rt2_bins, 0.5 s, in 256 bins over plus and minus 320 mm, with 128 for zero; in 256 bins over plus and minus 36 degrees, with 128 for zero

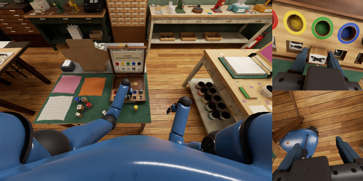R 360 -330 872, 0 0 -100, 0 -100 0, 94. L 529 84 856, 0 0 -100, 1 -100 0, 53. Base. Head 0 58. Camera 100 0 1657, 53 0 -85, 0 -100 0

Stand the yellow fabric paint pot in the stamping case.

0 128 128 128 128 128 128 0 128 128 133 128 128 128 110 128 128 128 128 128
